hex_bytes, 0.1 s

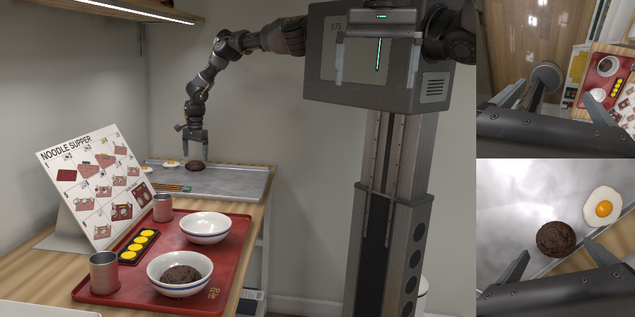R -177 456 1688, 0 100 0, -77 0 63, 105. L 244 50 732, 0 100 0, -97 0 23, 110. Base. Camera 1324, 1 26 96, 100 -2 0

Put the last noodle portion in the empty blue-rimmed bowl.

7FB7FF8688008008000A8800800800800800800000800800800
